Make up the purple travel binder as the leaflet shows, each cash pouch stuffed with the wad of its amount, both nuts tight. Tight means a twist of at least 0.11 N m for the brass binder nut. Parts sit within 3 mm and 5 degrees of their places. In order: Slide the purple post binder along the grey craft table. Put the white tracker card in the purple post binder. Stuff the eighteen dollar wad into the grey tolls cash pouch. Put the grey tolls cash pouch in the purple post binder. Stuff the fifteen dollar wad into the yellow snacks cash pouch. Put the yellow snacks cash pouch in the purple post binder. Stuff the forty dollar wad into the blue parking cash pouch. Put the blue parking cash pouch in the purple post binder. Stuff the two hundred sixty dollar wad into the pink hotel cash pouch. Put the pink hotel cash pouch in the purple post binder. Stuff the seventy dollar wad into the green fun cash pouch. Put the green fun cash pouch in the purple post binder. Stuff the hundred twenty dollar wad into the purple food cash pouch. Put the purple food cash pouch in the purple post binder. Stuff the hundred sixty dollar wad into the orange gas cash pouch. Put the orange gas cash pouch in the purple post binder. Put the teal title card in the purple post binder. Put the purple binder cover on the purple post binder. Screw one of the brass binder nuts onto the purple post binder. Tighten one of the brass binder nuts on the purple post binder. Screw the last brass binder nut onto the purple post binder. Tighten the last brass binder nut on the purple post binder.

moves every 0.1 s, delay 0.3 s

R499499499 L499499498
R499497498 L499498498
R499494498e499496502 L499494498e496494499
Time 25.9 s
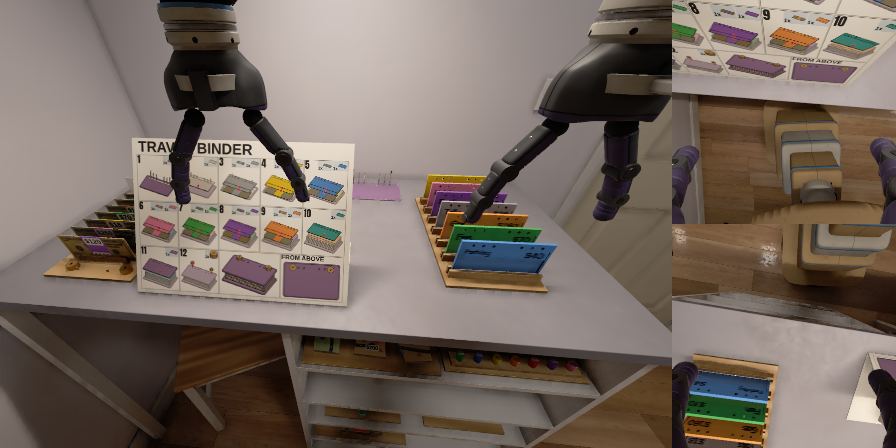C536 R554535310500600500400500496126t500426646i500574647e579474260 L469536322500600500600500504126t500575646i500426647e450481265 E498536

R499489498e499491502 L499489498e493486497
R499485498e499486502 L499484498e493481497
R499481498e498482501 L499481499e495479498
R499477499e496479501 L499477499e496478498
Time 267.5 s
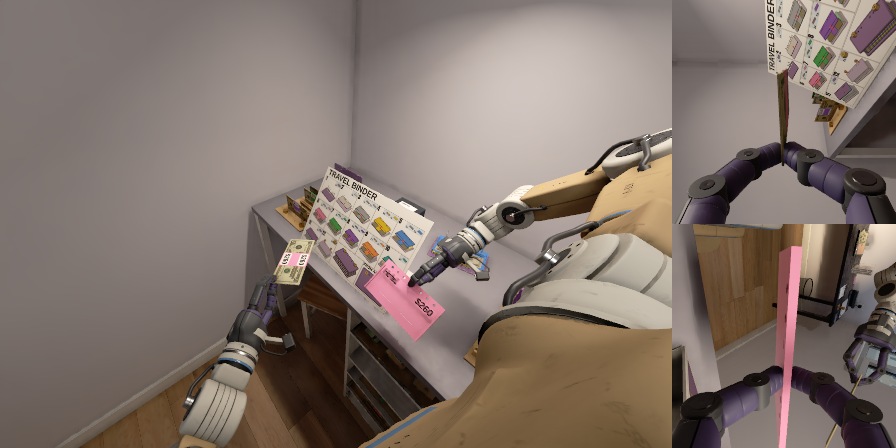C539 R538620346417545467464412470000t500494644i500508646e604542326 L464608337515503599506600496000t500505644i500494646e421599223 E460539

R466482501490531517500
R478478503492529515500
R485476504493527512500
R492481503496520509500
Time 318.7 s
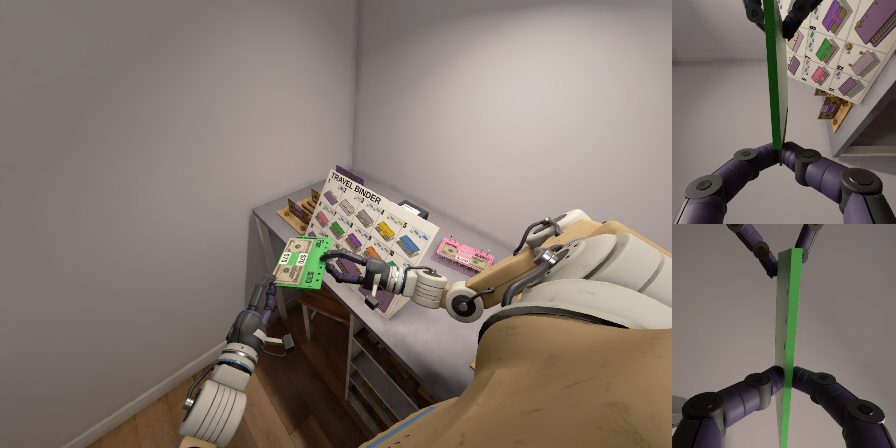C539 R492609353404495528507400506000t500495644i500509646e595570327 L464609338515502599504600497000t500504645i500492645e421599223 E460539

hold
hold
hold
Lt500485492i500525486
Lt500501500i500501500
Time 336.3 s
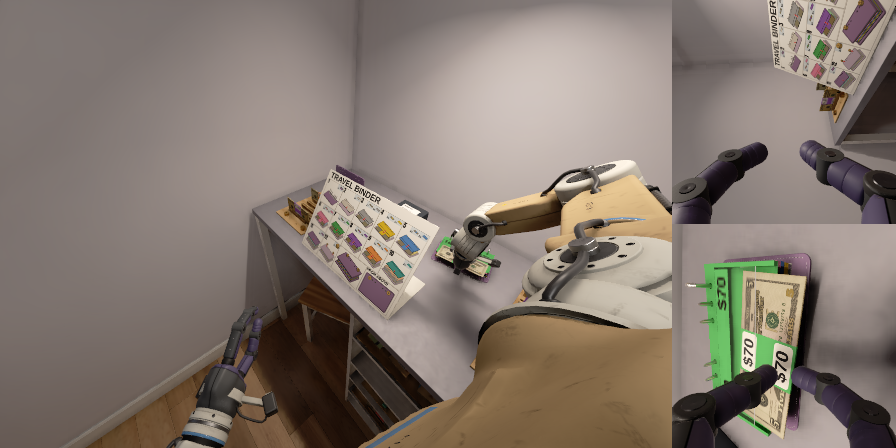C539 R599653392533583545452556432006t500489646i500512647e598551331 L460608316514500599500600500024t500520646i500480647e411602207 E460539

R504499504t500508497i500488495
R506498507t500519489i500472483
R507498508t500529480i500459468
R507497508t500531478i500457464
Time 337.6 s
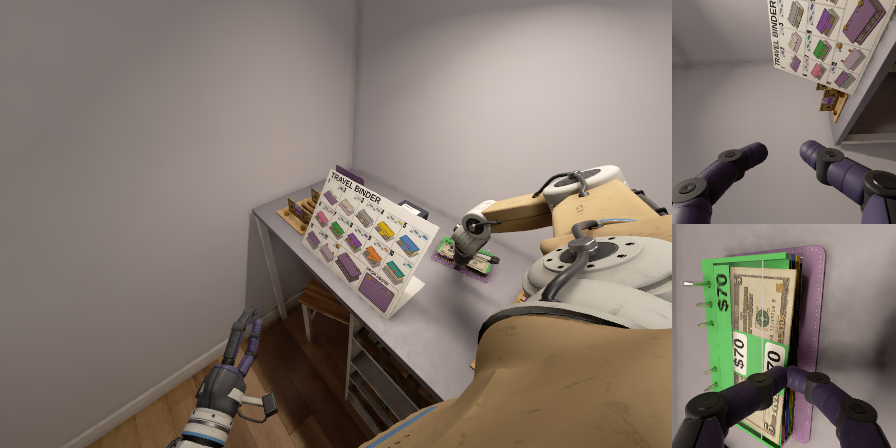C539 R602655397532584544451554432000t500496645i500505646e596553333 L460608315514500599500600500024t500520646i500480647e411602207 E460539

R503498503
R503498502
hold
R500498499
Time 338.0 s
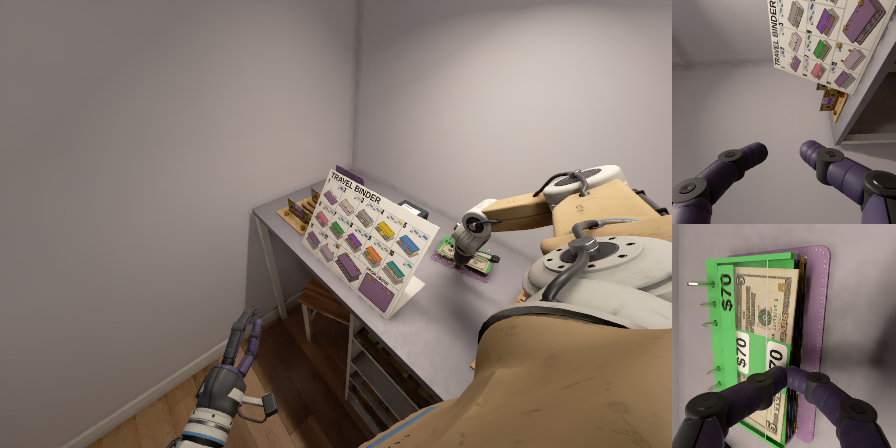C539 R603654398532584544451554432000t500496645i500505646e596553333 L460608315514500599500600500024t500520646i500480647e411602207 E460539

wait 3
R501498499
R501498500
hold
hold
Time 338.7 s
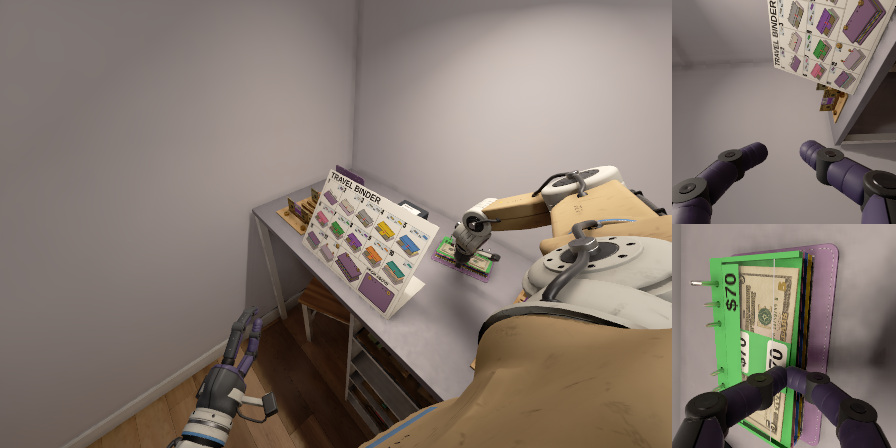C539 R604654399532584544451554432000t500496645i500505646e596553333 L460608315514500599500600500024t500520646i500480647e411602207 E460539

hold
R500498498
R500498497
R502497493
R505496489
R511497484
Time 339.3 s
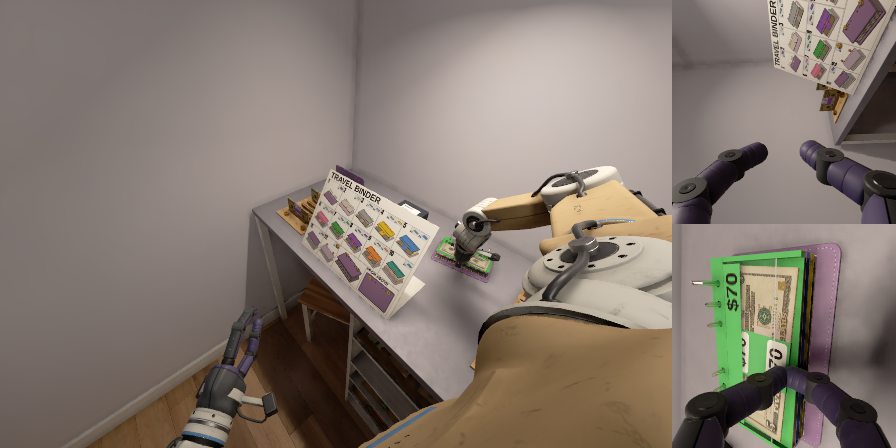C539 R604654399532584544451554432000t500496645i500505646e595553333 L460608315514500599500600500024t500520646i500480647e411602207 E460539

R518497482
R521498481
R520498481
R517499485
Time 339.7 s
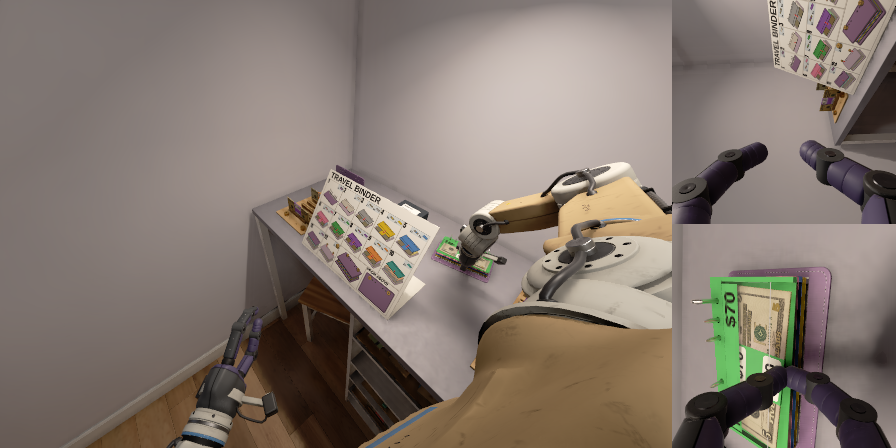C539 R608654394533584544451555432000t500496645i500505646e599550330 L460608315514500599500600500024t500520646i500480647e411602207 E460539

R513499491
R508499496
R505499500
R503499502
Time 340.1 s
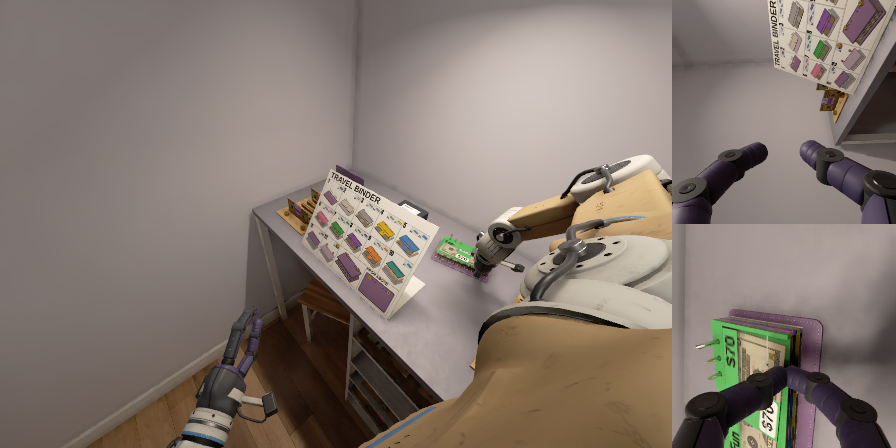C539 R616654388532584544451555432000t500496645i500505646e602547328 L460608316514500599500600500024t500520646i500480647e411602207 E460539

R502498502
hold
hold
hold
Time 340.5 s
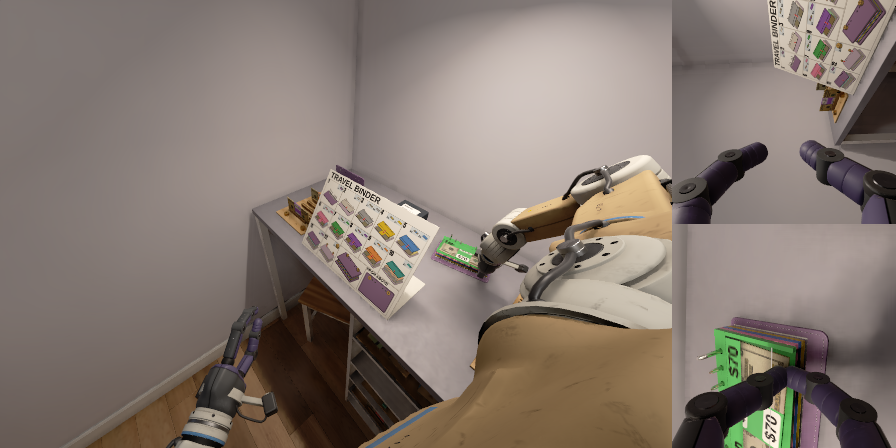C539 R617654389532584544451554432000t500496645i500505646e602547328 L460608316514500599500600500024t500520646i500480647e411602207 E460539

R498494496t500526483i500461470
R496490496499499500500t500510493i500479486
R493486504497498500500t500491500i500504498
R490483513494496500500t500484501i500514500
R487473519491492502500
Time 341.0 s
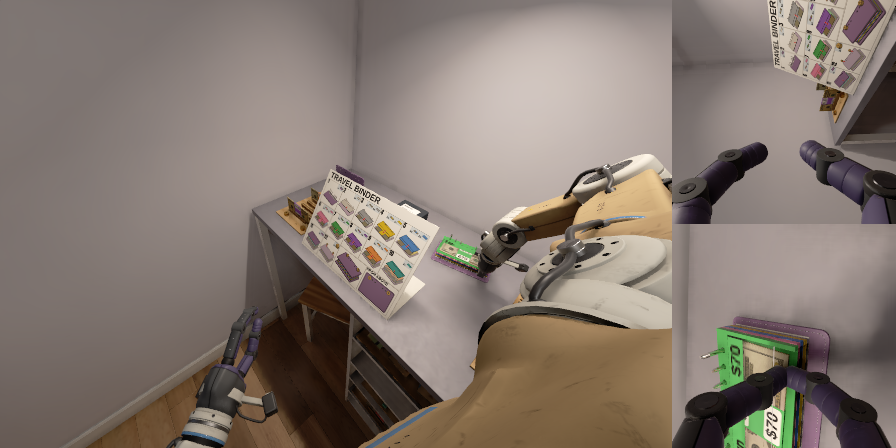C539 R616652389532584544451554432000t500496645i500505646e603546327 L460608316514500599500600500024t500520646i500480647e411602207 E460539

R486461519489489505500i500512502
R486451506493490511500
R486450492500493516500e523473475
R482463488507498516500e522475471
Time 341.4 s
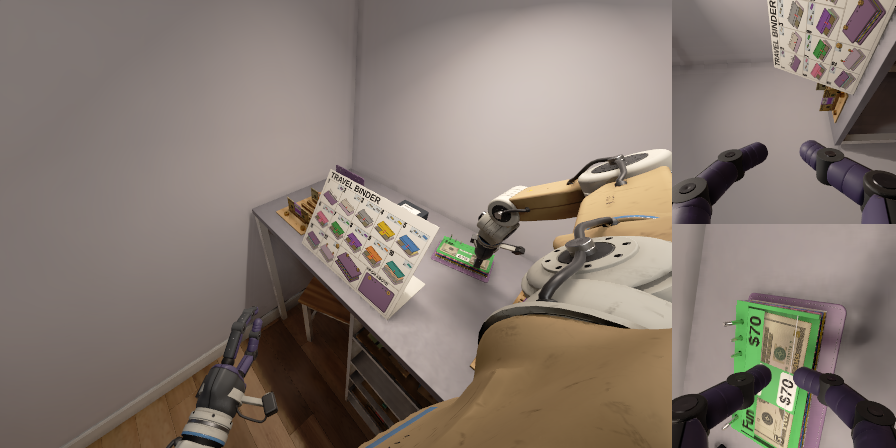C539 R611642396525590536457544421021t500480646i500518646e603543328 L460608316514500599500600500024t500520646i500480647e411602207 E460539

R477483491512503514500e515486478
R478497497510505510500
R485502501507504506500
R492502501
